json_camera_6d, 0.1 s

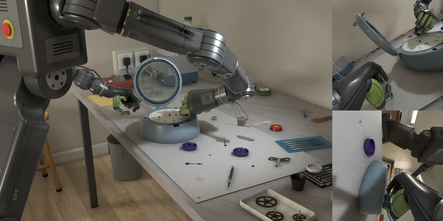R 75 11 1430, -40 30 86, -89 8 -45, 0, tips 17 36 107, 18 58 108, 6 43 74, -10 40 66, -22 39 60. L -129 13 1586, 40 89 22, -86 45 -23, 3, tips 17 -34 107, 18 -60 107, 6 -43 74, -10 -40 66, -21 -39 59. Base. Camera 554, -4 -94 -33
{"right": {"position": [0.075, 0.011, 1.430], "rotation": [0.205, 0.949, -0.237, -0.892, 0.082, -0.445], "gripper": 0.000, "thumb": [0.017, 0.036, 0.107], "index": [0.018, 0.058, 0.108], "middle": [0.006, 0.043, 0.074], "ring": [-0.010, 0.040, 0.066], "little": [-0.022, 0.039, 0.060]}, "left": {"position": [-0.129, 0.013, 1.586], "rotation": [0.304, 0.098, -0.948, -0.864, 0.447, -0.231], "gripper": 0.003, "thumb": [0.017, -0.034, 0.107], "index": [0.018, -0.060, 0.107], "middle": [0.006, -0.043, 0.074], "ring": [-0.010, -0.040, 0.066], "little": [-0.021, -0.039, 0.059]}, "base": [0.000, 0.000, 0.000]}

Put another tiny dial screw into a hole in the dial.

{"right": {"position": [0.076, 0.008, 1.423], "rotation": [0.238, 0.923, -0.303, -0.896, 0.087, -0.436], "gripper": 0.000, "thumb": [0.018, 0.036, 0.107], "index": [0.018, 0.058, 0.108], "middle": [0.006, 0.043, 0.075], "ring": [-0.010, 0.040, 0.066], "little": [-0.021, 0.039, 0.060]}, "left": {"position": [-0.129, 0.013, 1.586], "rotation": [0.304, 0.098, -0.947, -0.864, 0.447, -0.231], "gripper": 0.003, "thumb": [0.017, -0.034, 0.107], "index": [0.018, -0.060, 0.107], "middle": [0.006, -0.043, 0.073], "ring": [-0.010, -0.040, 0.066], "little": [-0.021, -0.039, 0.059]}, "base": [0.000, 0.000, 0.000]}
